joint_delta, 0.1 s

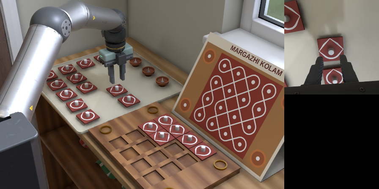R joints 53 52 -7 64 6 64 -57, 407 -552 68, 0 0 -100, -4 -100 0, 31. Torso joints 458. Camera -678 102 851, 68 -48 -56, -58 -82 0

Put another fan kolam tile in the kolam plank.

R500507503491501502496500
